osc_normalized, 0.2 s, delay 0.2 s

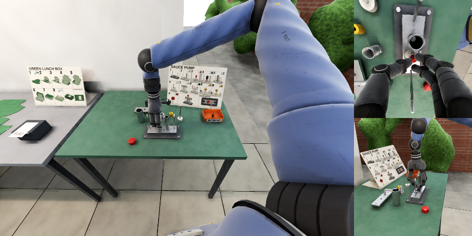R 678 -118 81, -5 1 -100, -93 37 5, 0, tips 0 -13 176, 15 13 178, -15 6 176. Camera 136 -35 609, 69 -26 -67, -36 -93 0

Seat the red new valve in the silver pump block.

[0.001, 0.001, 0.000, 0.000, 0.000, 0.000, 1.00, 0.000, -0.010, 0.003, 0.000, 0.009, 0.003, 0.000, 0.010, 0.004]
